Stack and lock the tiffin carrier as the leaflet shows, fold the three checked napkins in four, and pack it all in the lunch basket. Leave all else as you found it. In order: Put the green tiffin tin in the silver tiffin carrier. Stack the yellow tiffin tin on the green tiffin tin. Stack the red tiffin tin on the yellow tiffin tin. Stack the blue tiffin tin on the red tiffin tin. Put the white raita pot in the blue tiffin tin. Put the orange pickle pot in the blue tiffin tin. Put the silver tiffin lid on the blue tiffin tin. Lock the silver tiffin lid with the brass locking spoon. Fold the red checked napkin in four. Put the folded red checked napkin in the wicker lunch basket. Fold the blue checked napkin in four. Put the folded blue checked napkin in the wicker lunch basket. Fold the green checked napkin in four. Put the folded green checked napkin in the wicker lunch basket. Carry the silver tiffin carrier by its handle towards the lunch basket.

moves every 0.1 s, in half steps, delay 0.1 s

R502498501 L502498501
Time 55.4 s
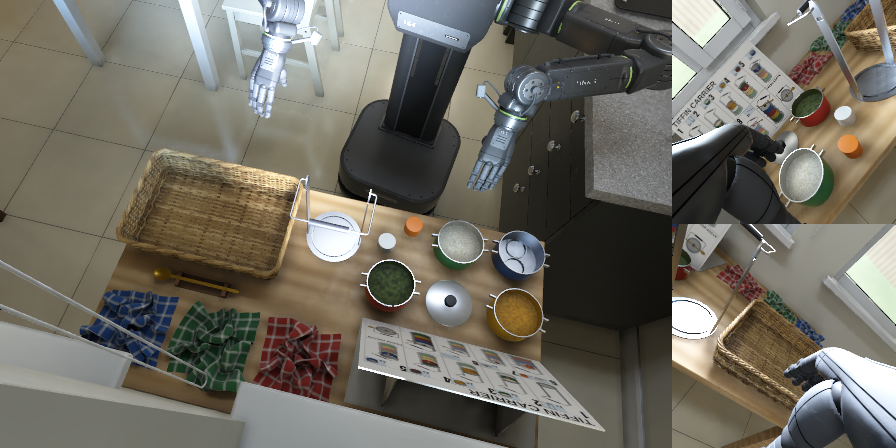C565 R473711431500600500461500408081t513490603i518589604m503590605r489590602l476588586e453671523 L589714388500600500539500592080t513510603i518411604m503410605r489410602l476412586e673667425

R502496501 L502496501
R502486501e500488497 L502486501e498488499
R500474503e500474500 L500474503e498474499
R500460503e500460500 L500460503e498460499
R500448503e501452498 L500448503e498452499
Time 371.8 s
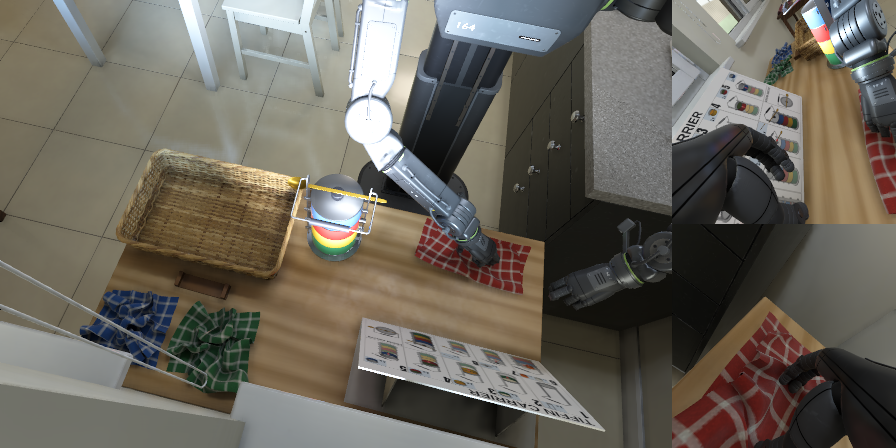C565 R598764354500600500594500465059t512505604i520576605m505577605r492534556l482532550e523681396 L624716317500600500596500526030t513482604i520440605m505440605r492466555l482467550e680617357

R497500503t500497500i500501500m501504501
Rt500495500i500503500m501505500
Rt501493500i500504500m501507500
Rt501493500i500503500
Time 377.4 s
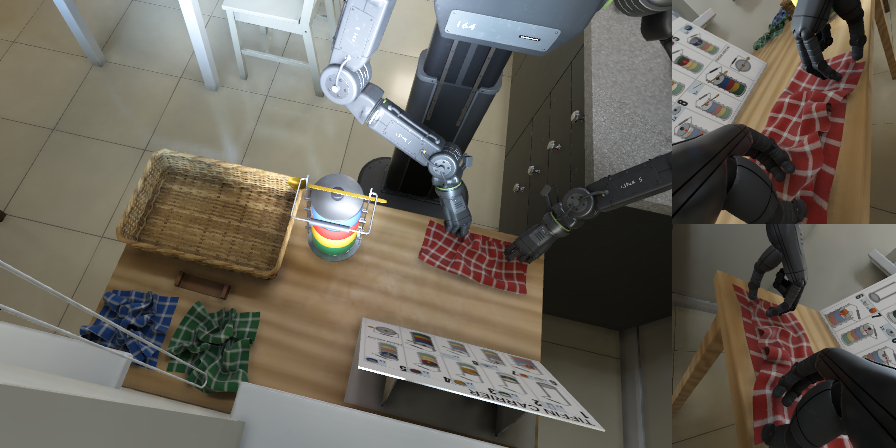C565 R586761373501600498548498413025t512521605i520558606m506558605r492534556l482533550e513694432 L624761356499600499583501556026t512480604i520441605m505441605r492466555l482467550e685656374

R499514502 L500512503
R499514502 L500510503
L499506502
L499502502
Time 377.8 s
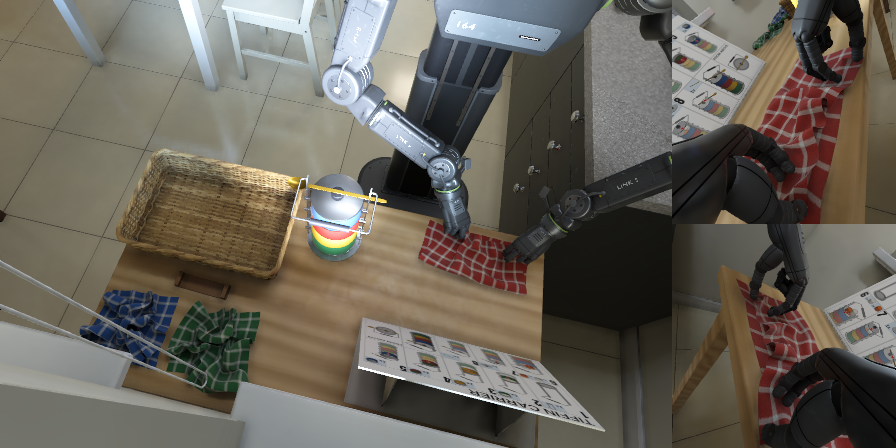C565 R586763373501600499549499413025t512521605i520558606m506558605r492534556l482533550e514694432 L624763356498600499583502556026t512480604i520441605m505441605r492466555l482467550e685658375

Ri500501500m500501500
Ri500501499
hold
Rt501501500i500499500m499500500 Lt500498500i500502500m500502500
Rt501506499i500497500m500497499r500500499l500500499 Lt500496500m500501500
Rt501510498i500494500m500495499r500500497l500500498 Lt500499500
Rt501512497i500494499m500495498 Lt501496500i500501500m500501500
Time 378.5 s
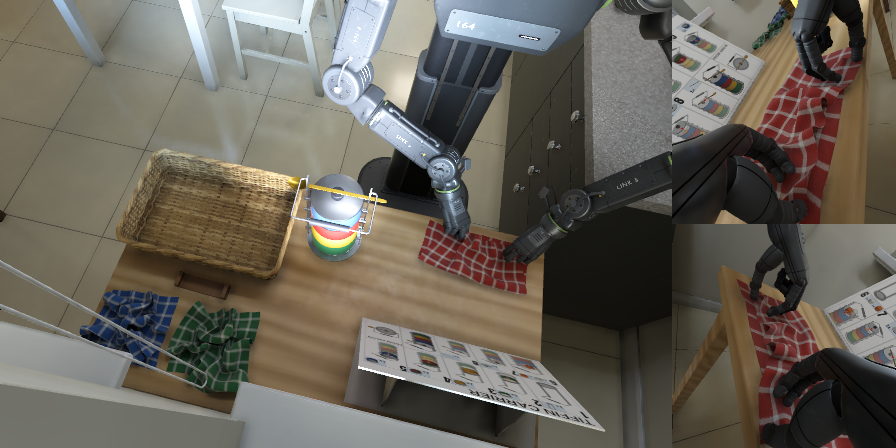C565 R586763373501600499549499413023t512522604i520557605m505557605r492534555l482533550e514694432 L624763356498600499583502556024t512479604i520443605m505442605r492466555l482467550e685658375

Rm500496499l501500498 Lt500499500
Rt500506499i499496499m500497500r500500498l501501498 Lm500499500
Rm500498500r500500498 Lt501495499i500503500m500502500r500500499
Rt500501500m500498500r500500498l500500498 Lt500498500i500502500r500501500
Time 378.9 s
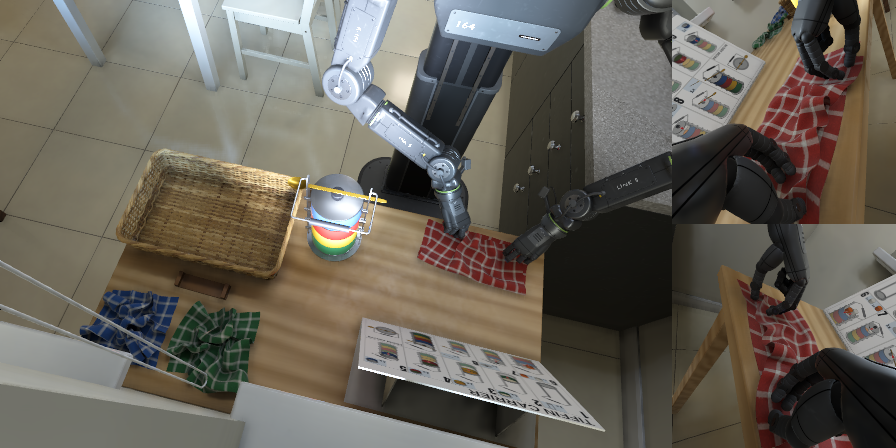C565 R586764373501600499549499413006t513533602i519552604m505552604r492534552l483533547e514694432 L624763356498600499583502556022t512478604i520444605m505443605r492466555l482467550e685658375

Rt500498501i500499500r500500498l500500498 Lt500497500m500501500
Rt500497501r500500498 Lt500493498i500503499m500502499r500500499l500500499
Rt500496502i501500501m500501501r500501499l500501499 Lt501488497i499505499m500504499r500500497l500500498
Li499505499m500505499
Rt500496501i501501501m500502501r500500502l500500501 Lt500504502i500499501m500500501r500500501l500500501
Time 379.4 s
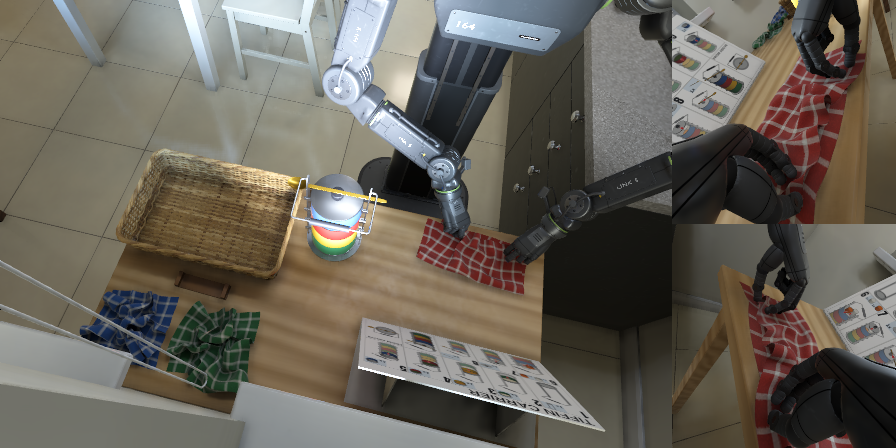C565 R586764373501600499549499413005t513532603i519550604m505550604r492534550l482534545e514694432 L624764356498600499583502556010t513470603i520448605m505446604r492466554l482467549e685659375

Rt499495501i500503501r499501504l500499505 Lt499506502i501498501
Rt499495501r500499505 Lt500500501i500501500m500501500r500499501l500500501
Rt500499500i500501500 Lt501492498i500505499m500505499r500500498l500500498
Rt500505499i500498500m500498500r500500501 Lt501491497m500505498
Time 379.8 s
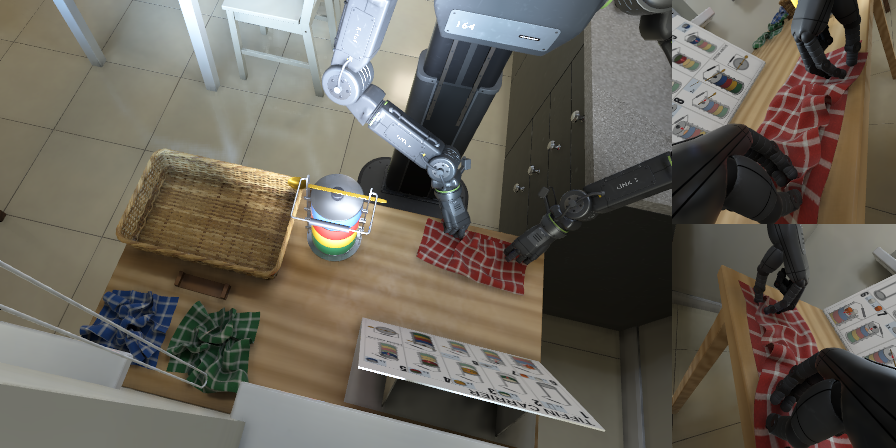C565 R586764373501600499549499413009t513529604i519550605m505552605r492534553l482533549e514694432 L624764356498600499583502556009t513470604i520449605m505447605r492466555l482467549e685659376

Rt501509498i500496499m500496499r500500498l500500498 Li500505499m500504499r500500498
Rt501510497m500496498l501500498 Lt500498500i500502500r500500498l501500498
Ri500496499m500496499r500500498 Lt500496499i499503499r500500498
Rr500500498l501501498 Lt500495498m499503499r500500498l501499498
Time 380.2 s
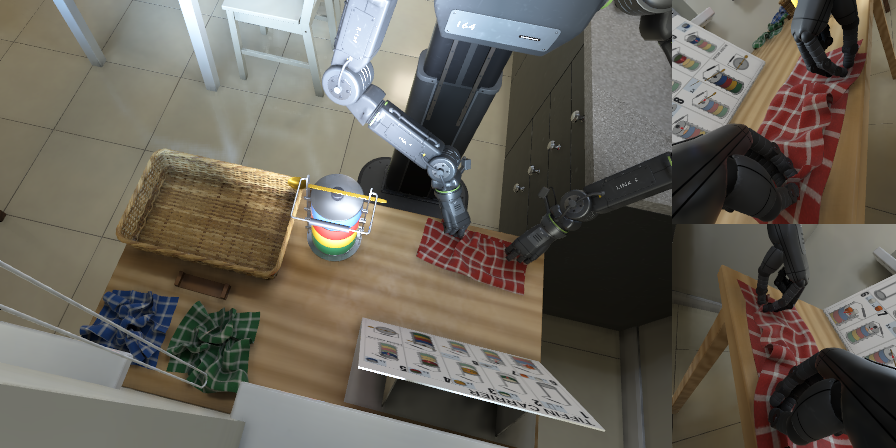C565 R586764373501600499549499413000t514536602i519547604m505548604r492534553l482533548e514694432 L624764356498600499583502556000t514464602i520453605m505451604r492466552l482467547e685659376

Rr500500498l500500498 Lt500494498i499504499r500500498l500500498
Rt500503499i499497499m500499499r500500498l500500498 Lr500500498l500500498
Rt499496503i500498501m500498502r500500504l500499504 Lm500503499r500499498l500500498
hold
Rt499498503i500497501m500498502 Li499505498l500499499
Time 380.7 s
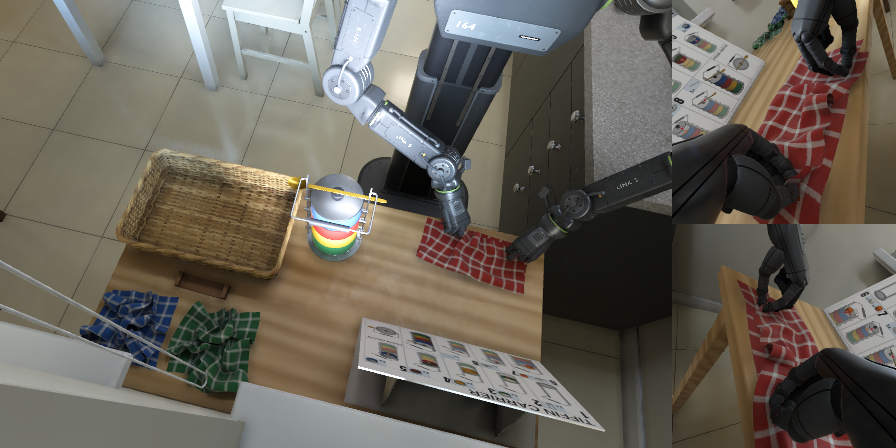C565 R586764373501600499549499413000t513536603i520546605m505546605r492533553l482533548e514694432 L624764356498600499583502556000t513464603i519453605m505452604r492466549l482466544e685659376

Rt500502501i500496500m500495500 Lm500503499r499499499
Rt500504501i500495500m500495500
Rt500506500i500494499m500494500 Ll500499500
Rt500506498i499497499m500498499 Lr500499499
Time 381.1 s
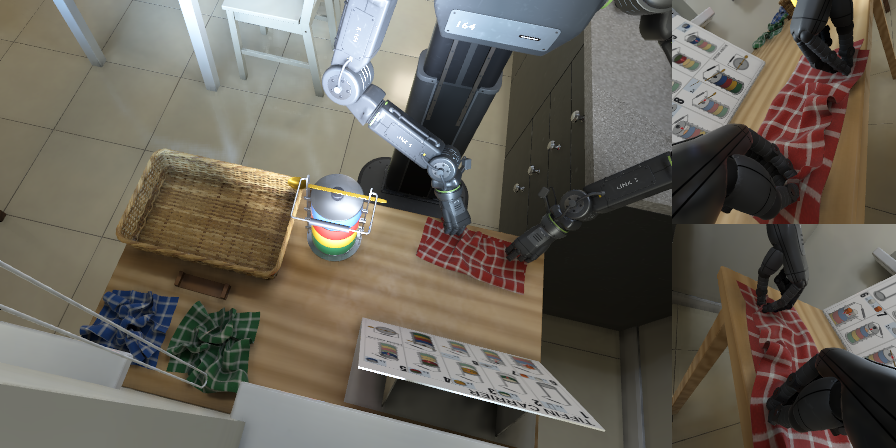C565 R586763373501600499549499413000t512536605i520543606m505542606r492534555l482533550e514694432 L624764356498600499583502556000t513464603i519453605m505452604r491465548l482465543e685659376

Rt501512496i498493497m499494497r500500498l500500498
Rt502517494i497492497m499493496
Rr500500497l501500498
Rl501500498
Rr500500498
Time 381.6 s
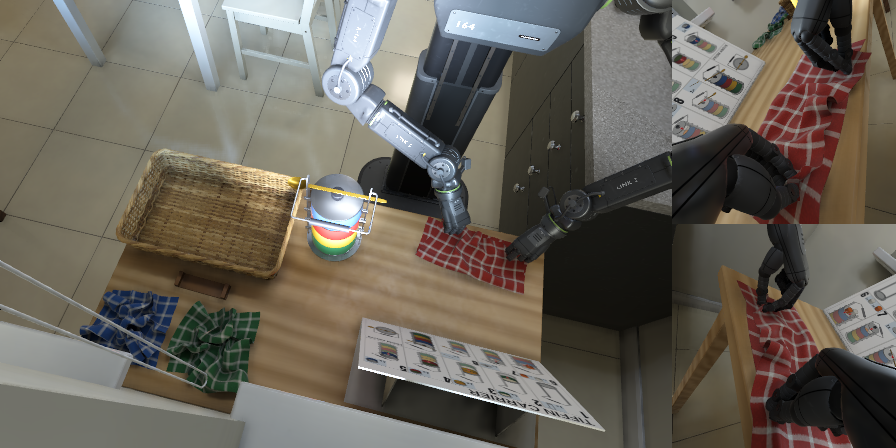C565 R586763373501600499549499413000t513539605i520542606m505539605r492534553l482533548e514694432 L624764356498600499583502556000t513464603i519453605m505452604r492464547l482465543e685659376

Rr500500498l500500498
Rr500500498l500500498
Rr500500498
Rr500500498l500500498
Rr500501498l500501498
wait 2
Rr499501499l500501499
L500500500
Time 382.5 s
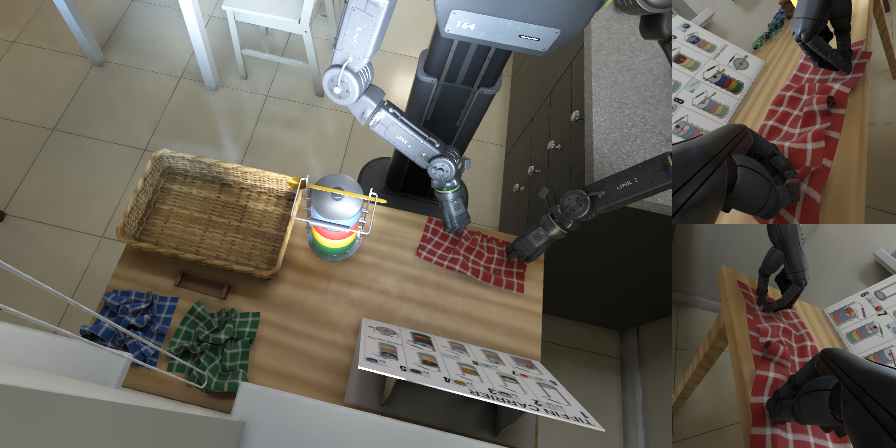C565 R586763373501600499549499413000t513539605i520542606m506538605r492535548l482534543e514694432 L624764356498600499583502556000t513464603i519453605m505452604r492464547l482465543e685659376

hold
Rr500501499l500501500
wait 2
R499498502t500512495i498493497m499496497r500501500
R499492502t500507497i499495498m499498499r500500503l500500502
R499486504496502499500t499496499i500503500m500506500r500498507l501497504
R498482506491506498500t500498500i500502501m500503501r500499505l501497505
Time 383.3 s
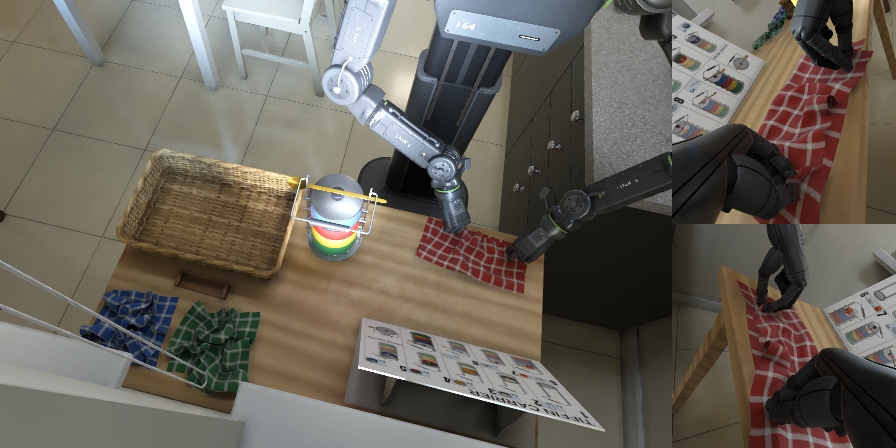C565 R586762373501600498549498413000t513537605i521541605m505539604r492535550l482534545e514694432 L624764356498600499583502556000t513464603i519453605m505452604r492464547l482465543e685659376

R495486512483510496500t500494500i500507501m500508501l500499505
R494492513477516493500t499498500i500502500m500504501r500500502l500500503
R495496519471518491500t499492500i500508501m500509501e514506570
R495498519468520491500t499498500i500502499m500502500e523504575
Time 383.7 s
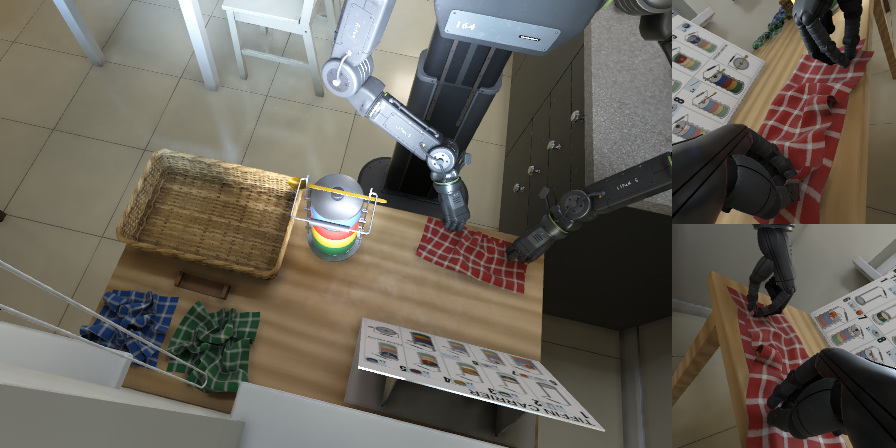C565 R585761374503599489543488410000t513534605i520545606m505545605r492535554l482533549e514695438 L624764356498600499583502556000t513464603i519453605m505452604r492464547l482465543e685659376

R493498520468520491500t500493500i499506499m500506500r500500501
R493498520468520491500t500498500i499501499m500501500
R493500520468520491500t500493500i500507500m500507500
R495500522468520491500t500498500i500502500m500502500r500499501
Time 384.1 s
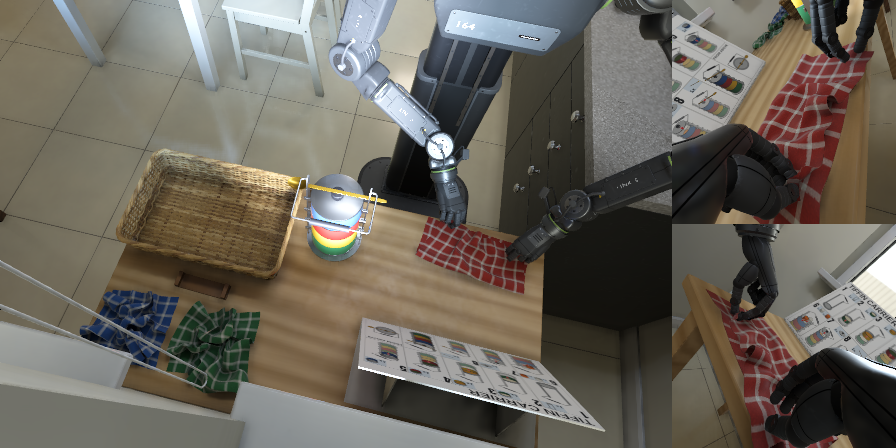C565 R584760377506595470531470410009t512528605i520550605m505550605r492534555l482533550e518695451 L624764356498600499583502556000t513464603i519453605m505452604r492464547l482465543e685659376

R496500520468520491500t500494500i500506500m500507500
R496500520468520491500t500498500i500502500m500502500
R497500519468520491500t500495500i500505500m500505500
R496500517468520491500t500498500i500502500m500502500
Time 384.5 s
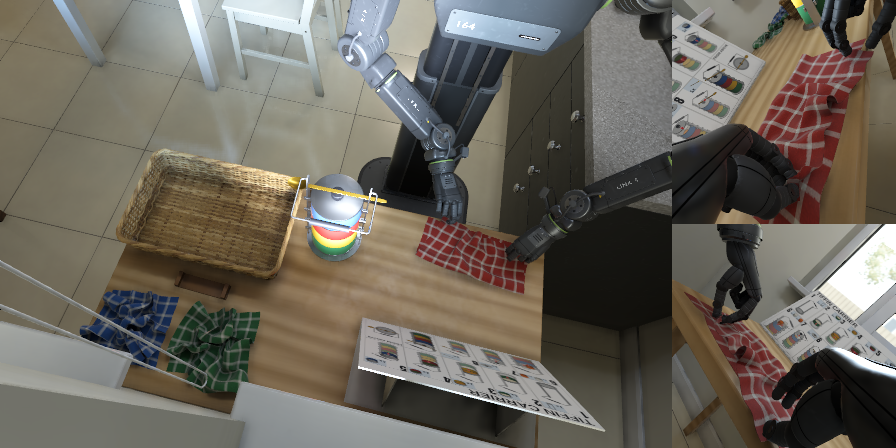C565 R584760379506588452518452414020t512523605i520555605m505556605r492533556l482533550e523695458 L624764356498600499583502556000t513464603i519453605m505452604r492464547l482465543e685659376

R497500516468520491500t500496500i500503500m500503500
R497502516468518491500i500502500m500502500
R497508513477514493500
R498514509485508496500
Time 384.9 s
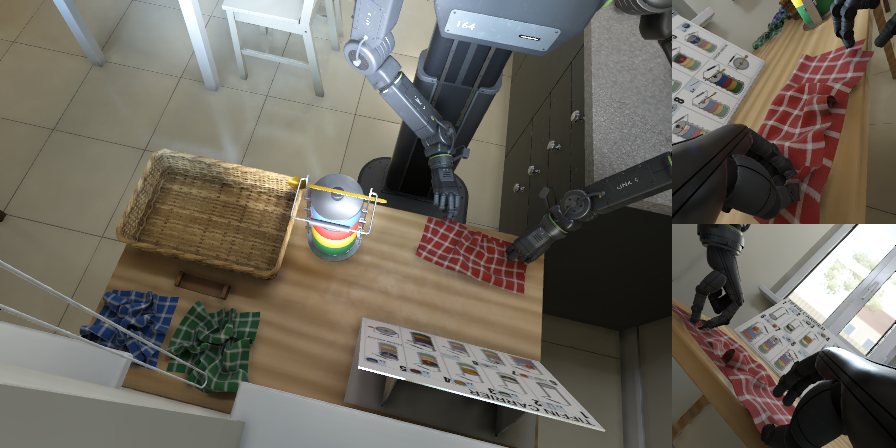C565 R583760382503577436506436423027t512520605i520559605m505559605r492533556l482533550e527695456 L624764356498600499583502556000t513464603i519453605m505452604r492464547l482465543e685659376

R498520506
R499522504
R497524503
R497524500
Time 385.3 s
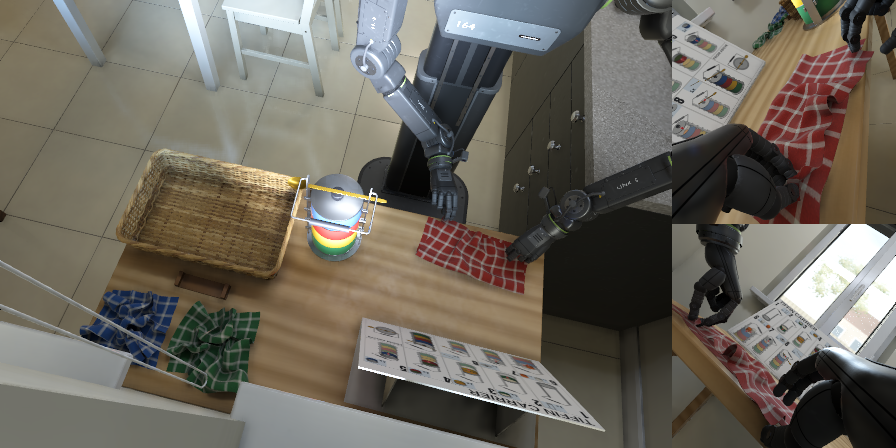C565 R583764382503574433503433426028t512519605i520559605m505559605r492533556l482533550e531696453 L624764356498600499583502556000t513464603i519453605m505452604r492464547l482465543e685659376

R497520500
R499516502
hold
hold
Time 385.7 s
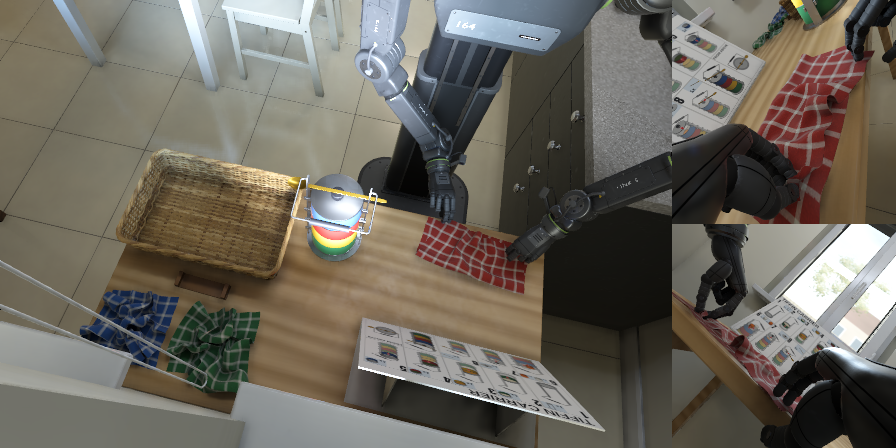C565 R583767382503574433503433426028t512519605i520559605m505560605r492533556l482533550e533696451 L624764356498600499583502556000t513464603i519453605m505452604r492464547l482465543e685659376

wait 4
R499502502
hold
Rm501499500
hold
hold
R499498502t501503500
R500498503t501507499i500497500m499496499r500501498l500500499
R500496506t500503500i500496500m499495500r500501500l500500501
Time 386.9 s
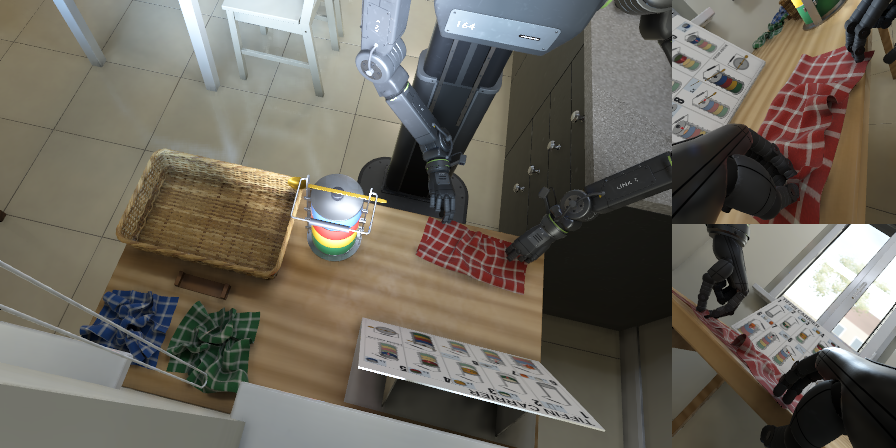C565 R583767382503574433503433426028t512520605i520560605m506561605r492533556l482533550e534696451 L624764356498600499583502556000t513464603i519453605m505452604r492464547l482465543e685659376

R500496506t500504499i500498500m499497499r500500499l501500500
R499496504t500500501i500498500m500498500r500500501l500500501
R497496503t500503500i500495500m500495500
R499496502
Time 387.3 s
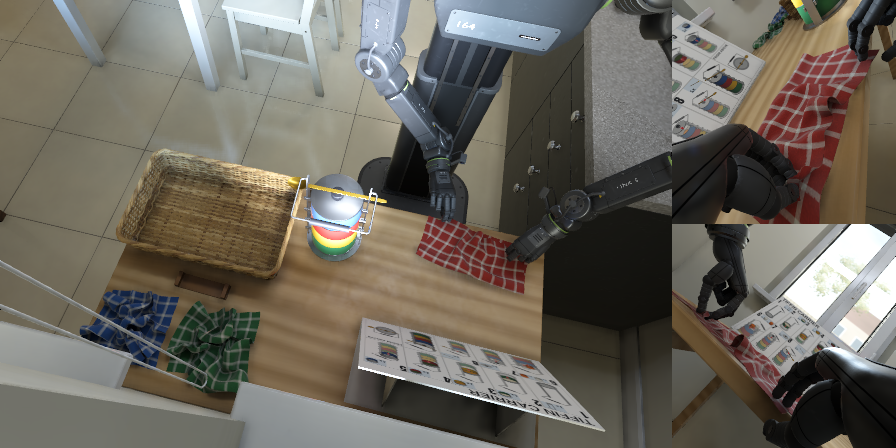C565 R583767383503574433503433426020t513524604i520557605m505557605r492534555l482533550e533696451 L624764356498600499583502556000t513464603i519453605m505452604r492464547l482465543e685659376

R499496502t500505500i500495500m500495500
R498496499t500501500i500499500m500498499
R498496499t500506498i499497499m500496498r500500499l501500499
R498496496t500503500i500496500m500494500r500499500l501500500
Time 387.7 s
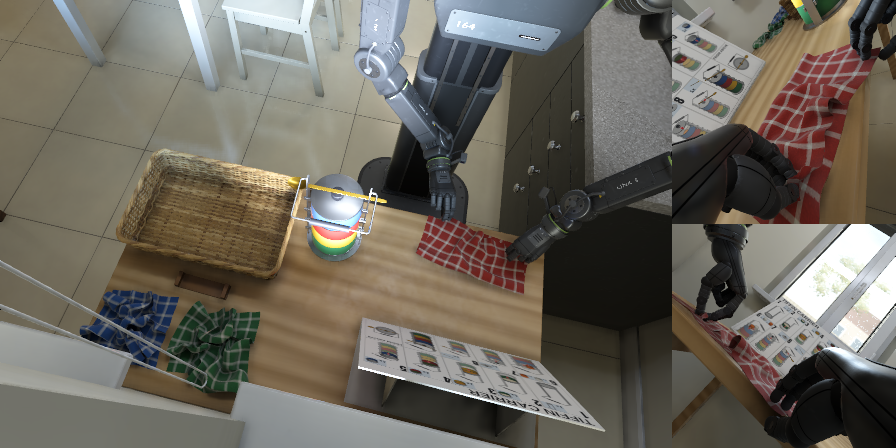C565 R583766383503574433503433426012t513528604i520552606m505553606r492534556l482533550e533696452 L624764356498600499583502556000t513464603i519453605m505452604r492464547l482465543e685659376

R498496496t500503500i500498500m500498500l500500499
R498496496t500505499i500497499m500498499r500500498l500500498
R498496499t501508497i499495498m500496498
R498496499r500500497l501500498
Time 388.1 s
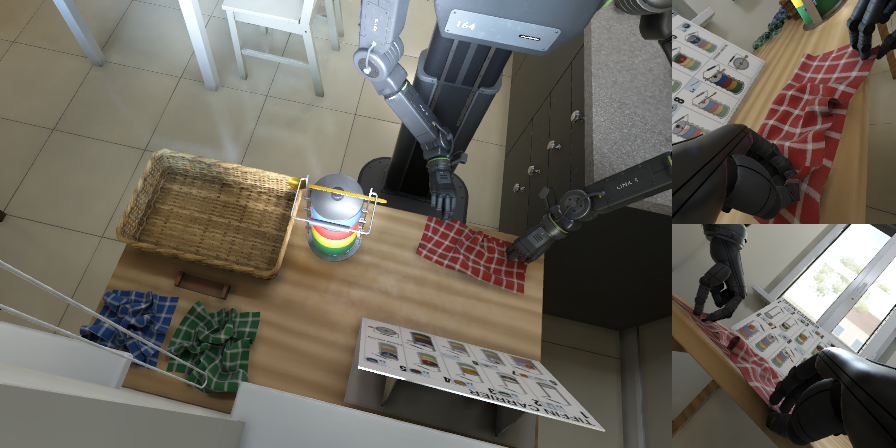C565 R583766382503574433503433426005t513532604i520549605m505550605r492533555l482533549e532696452 L624764356498600499583502556000t513464603i519453605m505452604r492464547l482465543e685659376

Rt500504499r500500498l501501498
Rr500500498
Rm500499500r500500498l500500498
Rr500500498l500500498
Rr500500498
Rr500500498l500500498
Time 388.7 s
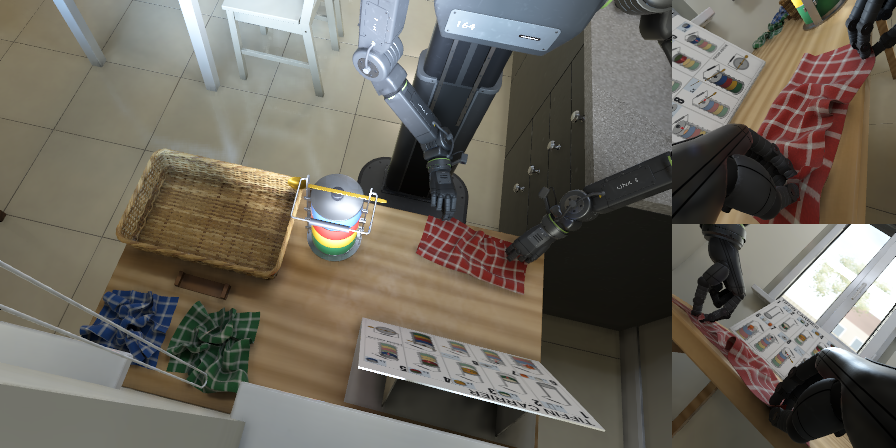C565 R583765382503574433503433426000t513536603i519547604m505547604r492534550l482533545e532696452 L624764356498600499583502556000t513464603i519453605m505452604r492464547l482465543e685659376

Rr500501498l500501498
R499496502 L499496502
R499490502 L500490500500500497500
R497482503t500503499r499501499l500501499 L498484499
R497476500 L497478497
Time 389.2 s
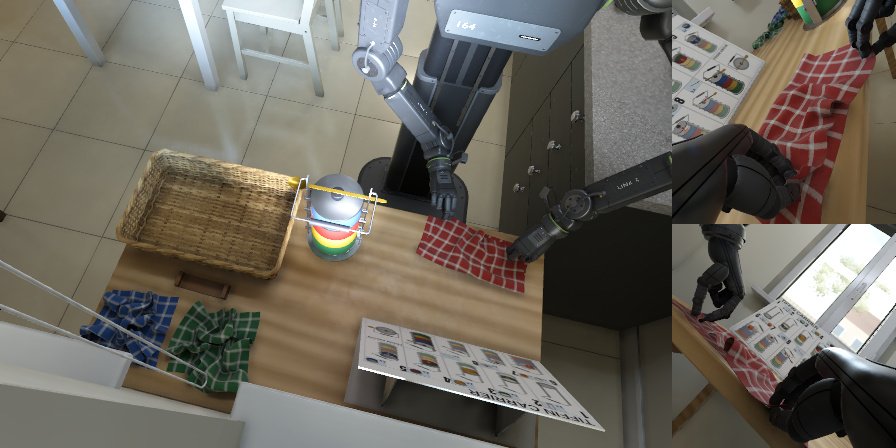C565 R583764382503574433503433426000t513536603i519547604m505547604r492534548l482534543e531696452 L624763356499600499583502556000t513464603i519453605m505453604r492464547l482465543e685658375

R493472496503500500500m500499500 L498474496501500498500
R489472491504500501500t501503499r500501499 L499472492501500498500
R487468481512500502500i500497500 L499470489
R482468472516502500500 L499470483
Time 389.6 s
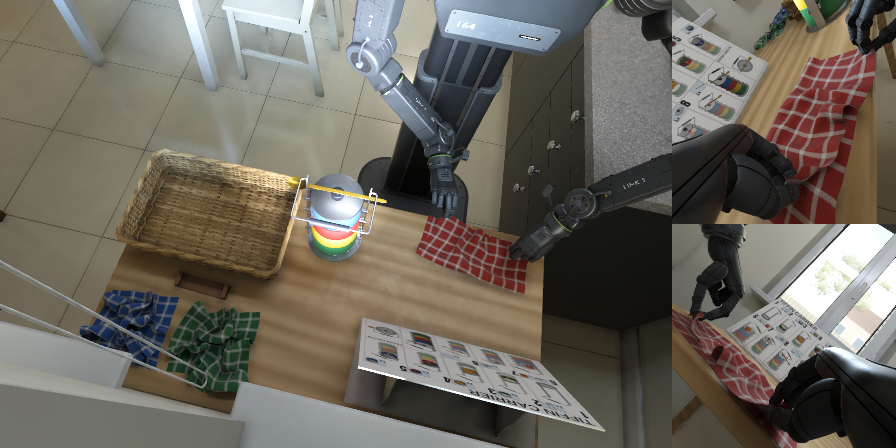C565 R582760381503576435503435424000t513536603i519546604m505547604r491535547l482535542e528696455 L624759354500600499583501556000t513464603i519453605m505453604r492464547l482465543e686655373

R480464465518502500500m500498499 L498470480
R477466465521502500500t501504499 L498470477
R477464465521502500500i499497499 L498470477
R477464462521500500500 L499470476
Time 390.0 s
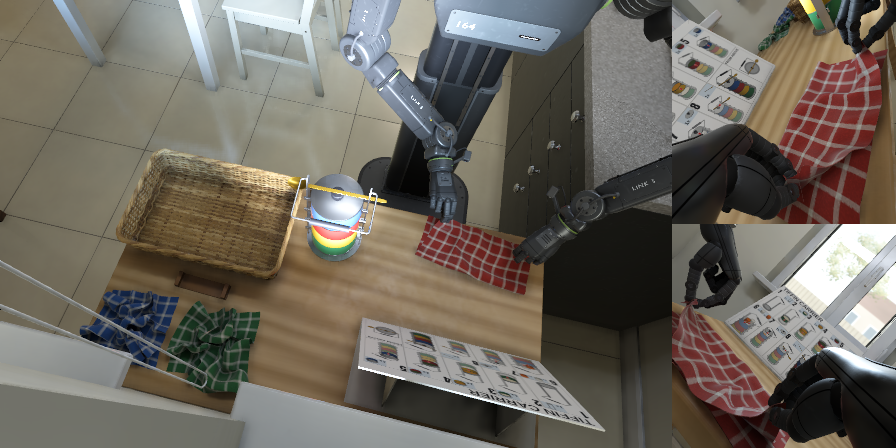C565 R578754375501583445502445417000t513536603i520546605m505546604r492536547l482535542e524695459 L624754351500600499583500556000t513464603i519453605m505453604r492464547l482465543e687650371

R477466462520500501500 L499470476
R477468462520502501500 L498472475
R478470461517502501500 L498474475
R480472462516502500500 L496476473
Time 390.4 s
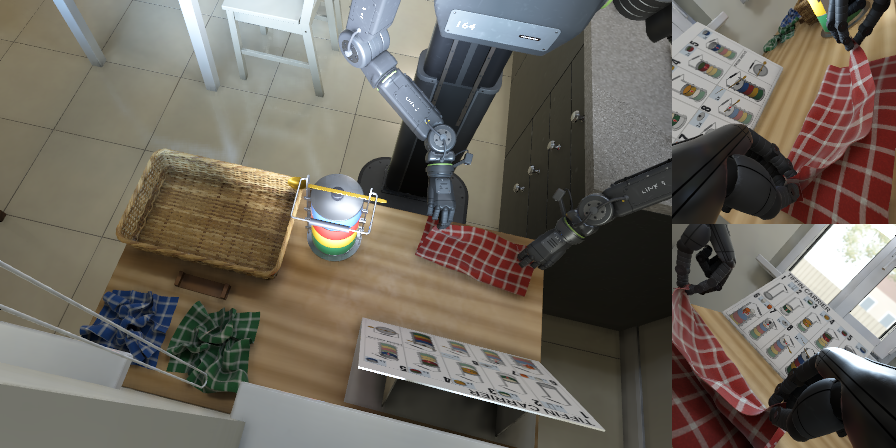C565 R575749368501590456502456410000t513537603i519546605m505546604r492536547l482535542e524694460 L624749346500600499583500556000t513464603i519453605m505453604r492464547l482465543e687646369

R480476462513502500500 L496476471
R481478463514502499500 L496478471
R481480460513502500500 L496478468
R481482460514502499500 L495480469
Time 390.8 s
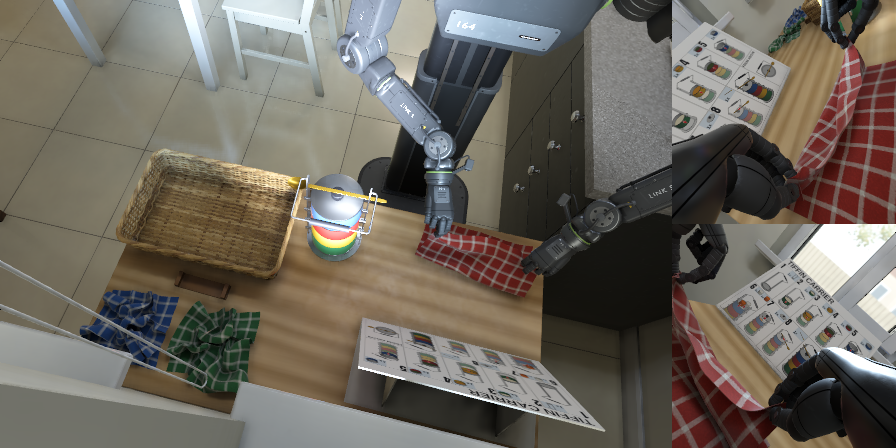C565 R571745361500594465501465406000t513537603i519546605m505546604r492536547l482535542e522695454 L623745340500600499583500556000t513464603i519453605m505453604r492464547l482465543e686641366

R481480460513502500500 L495480469
R480480462513502500500 L495482469
R480480462513502500500 L496480468
R480480462514502499500 L496482471
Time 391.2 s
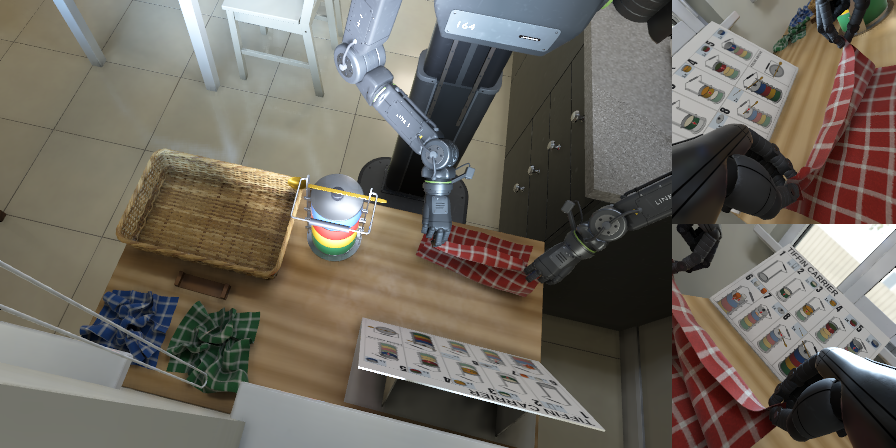C565 R568742354500596472500472404000t513537603i519546605m505546604r492536547l482535542e521696449 L623742335500600500583500556000t513464603i519453605m505453604r492464547l482465543e685639364

R483484467511502499500 L497484476
R487486476508500499500 L496486481
R493492486
R497494495503500500500
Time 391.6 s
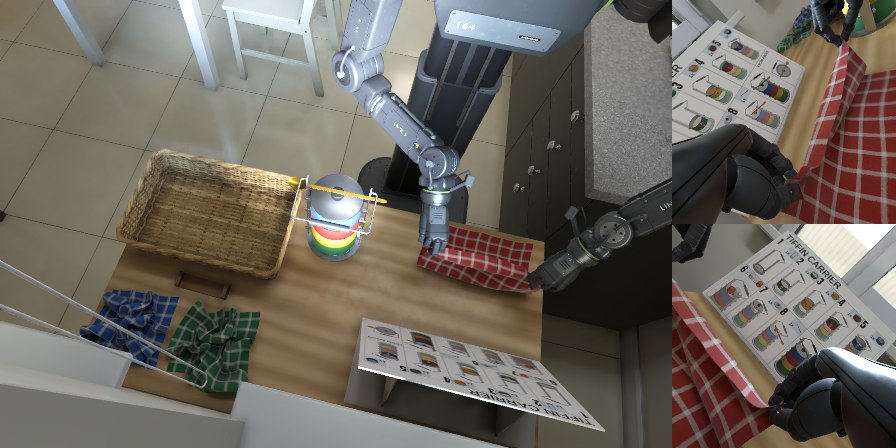C565 R566740349500598478499478402000t513537603i519546605m505546604r492536547l482535542e520696442 L622739330500600499583500556000t513464603i519453605m505453604r492464547l482465543e683637362

R497498500
hold
hold
hold
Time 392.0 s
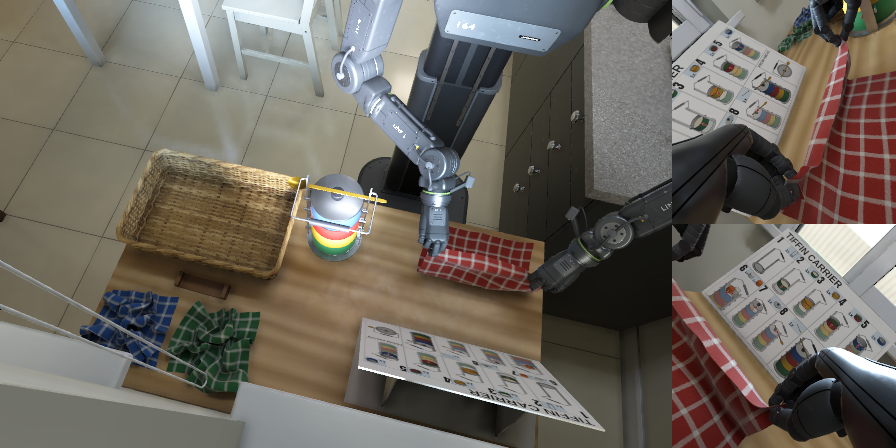C565 R565739348500598479499479402000t513536603i519546605m505546604r492536547l482535542e520696441 L622739330500600499583500556000t513464603i519453605m505453604r492464547l482465543e683636361

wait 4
R498504499 L500504497
R496510492503500500500 L500510494
R494518485 L498516490
R494522479504500501500 L498522487
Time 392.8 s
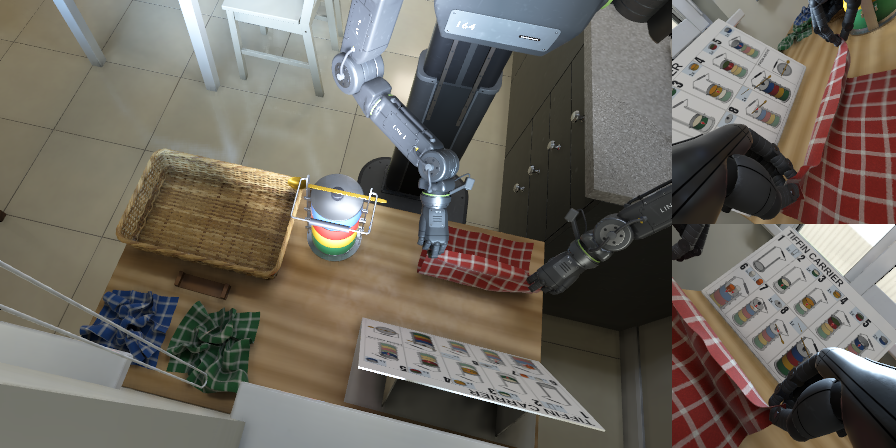C565 R565740347500598480499480402000t513536603i519546605m505546604r492536547l482535542e520696440 L622740329500600500583500556000t513464603i519453605m505453604r492464547l482465543e682637361

R494526479506500500500 L496526483
R494526479506500500500 L497528482
R494528479507500501500 L499528486
R494528485507500501500 L501526493
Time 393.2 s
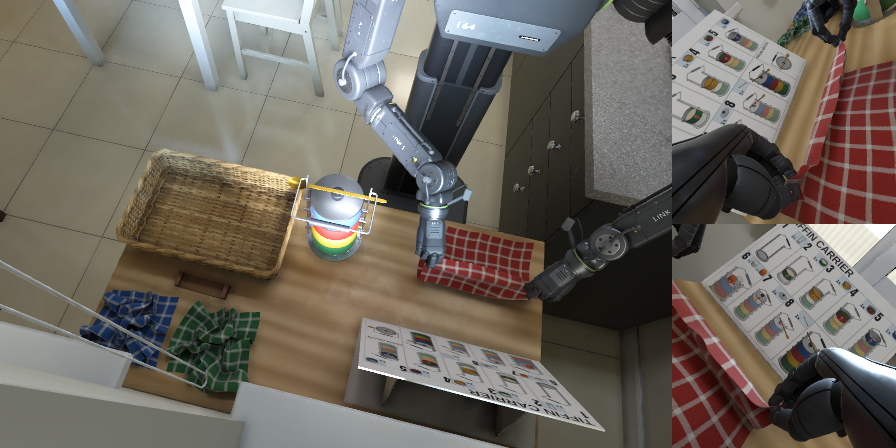C565 R564745343500599483499483401000t513536603i519546605m505546604r492536547l482535542e521696436 L622745326500600500583500556000t513464603i519453605m505453604r492464547l482465543e680641361

R498526499e500498484 L503524505
R504522517 L506520515
R507516529 L506516526
R509512536 L507512532
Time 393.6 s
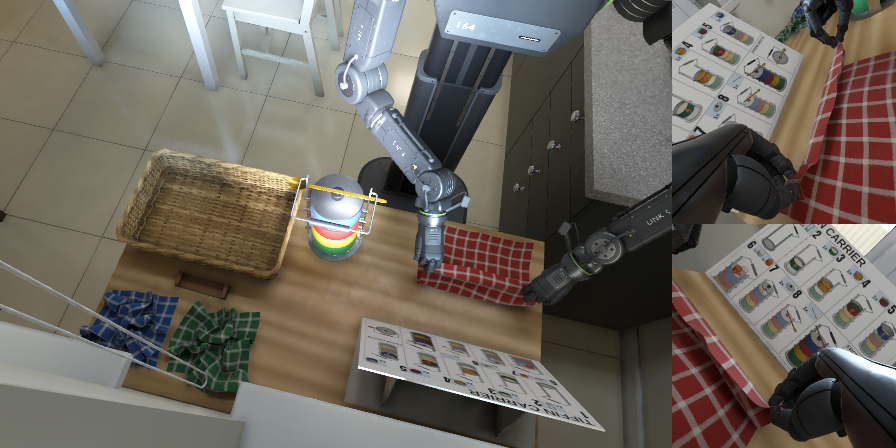C565 R565750343499599486499486401000t513536603i519546605m505546604r492536547l482535542e522696434 L623750327500600500583500556000t513464603i519453605m505453604r492464547l482465543e680646362

R509512539 L508510533
R509510536 L508510533
R509512536 L508512533
R509512536 L508512533e510508513
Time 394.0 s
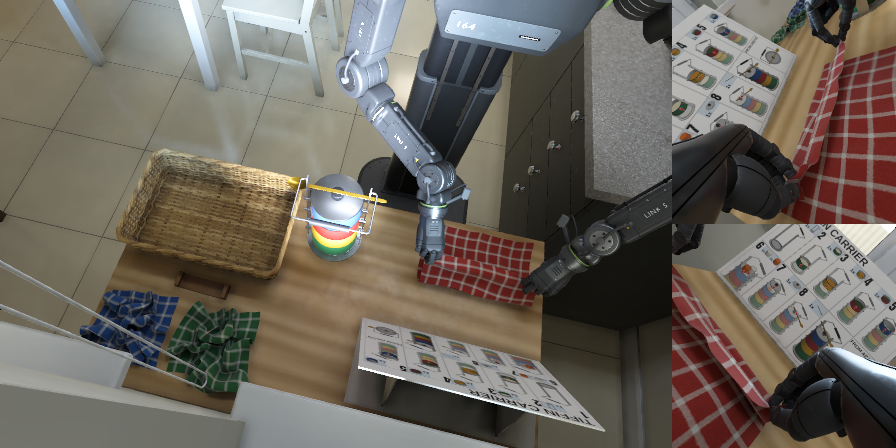C565 R566752349499599486499486401000t513536603i519546605m505546604r492536547l482535542e522696438 L624752332500600499583500556000t513464603i519453605m505453604r492464547l482465543e682648365

R509512539 L507510532e508508512
R509512536 L507510535
R509512536 L507512535
R509512536 L507512535
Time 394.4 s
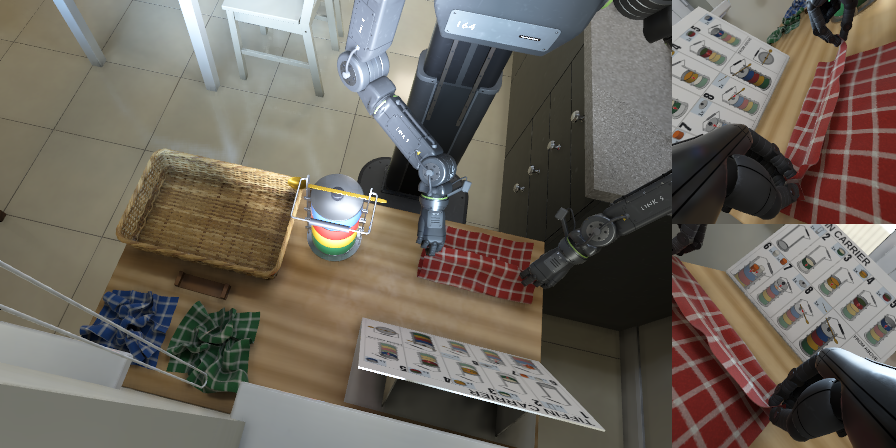C565 R568754356499599486499486401000t513536603i519546605m505546604r492536547l482535542e523696443 L626754338500600499583500556000t513464603i519453605m505453604r492464547l482465543e684649368

R510512537 L507512532
R509512536 L507512532
R509512536 L507512532
R508512533 L507510532
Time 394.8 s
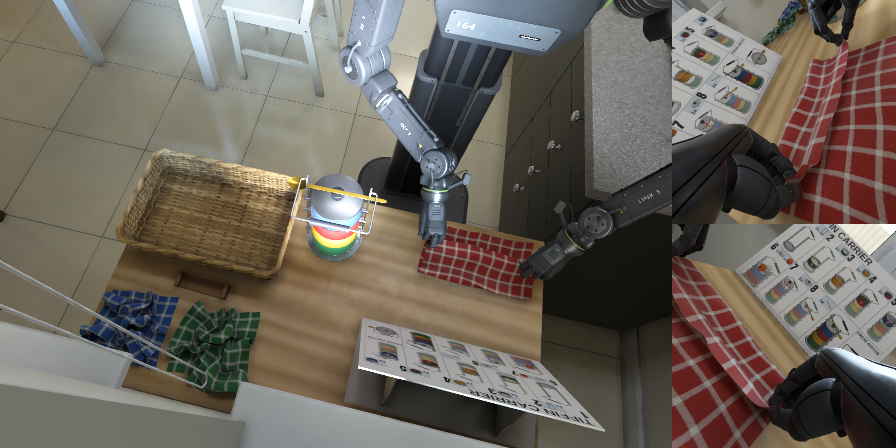C565 R570756362499599486499486401000t513536603i519546605m505546604r492536547l482535542e524696448 L627756343500600499583500556000t513464603i519453605m505453604r492464547l482465543e686652372

R507512532 L507510529
R507510529 L505510528
R506510526 L505510525
R506508526 L505508525
